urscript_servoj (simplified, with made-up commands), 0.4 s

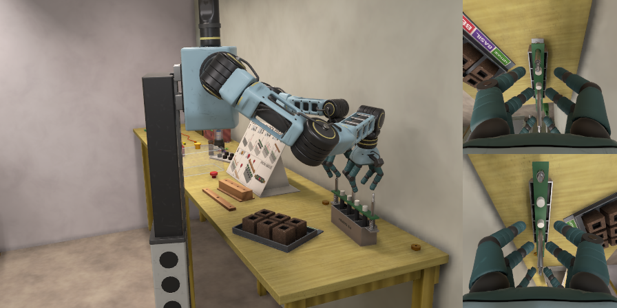R joints 49 24 -58 84 -120 88 40, 499 -77 180, -1 19 -98, -99 -14 -1, 41, tips 18 -29 131, 19 29 131, -19 17 128, -19 -17 128. L joints 55 29 -71 91 -117 81 64, 482 63 177, 4 -17 -98, 99 12 2, 42, tips 18 29 131, 19 -29 131, -19 -17 127, -19 17 128. Torso joints 903. Base. Camera -10 -1360 622, 8 97 -24, 99 -9 -4
right: servoj([0.8567, 0.4264, -1.0203, 1.4718, -2.0916, 1.5392, 0.6919])
right: rq_move(161)
right: set_thumb([0.018, -0.029, 0.131])
right: set_index([0.019, 0.029, 0.131])
right: set_middle([-0.019, 0.017, 0.128])
right: set_ring([-0.019, -0.017, 0.128])
left: servoj([0.9596, 0.5008, -1.2387, 1.5936, -2.0421, 1.4168, 1.1100])
left: rq_move(159)
left: set_thumb([0.018, 0.029, 0.131])
left: set_index([0.019, -0.029, 0.131])
left: set_middle([-0.019, -0.017, 0.127])
left: set_ring([-0.019, 0.017, 0.128])
set_torso([0.903])
set_base([0.000, 0.000, 0.0000])

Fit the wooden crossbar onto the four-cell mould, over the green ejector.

right: servoj([0.8976, 0.4618, -0.9676, 1.7157, -2.0633, 1.6816, 0.8912])
right: rq_move(163)
right: set_thumb([0.018, -0.028, 0.131])
right: set_index([0.019, 0.028, 0.131])
right: set_middle([-0.019, 0.029, 0.131])
right: set_ring([-0.019, -0.028, 0.130])
left: servoj([1.1491, 0.5856, -1.2394, 1.8832, -2.0507, 1.5397, 0.7996])
left: rq_move(160)
left: set_thumb([0.018, 0.028, 0.131])
left: set_middle([-0.019, -0.028, 0.131])
left: set_ring([-0.019, 0.028, 0.131])
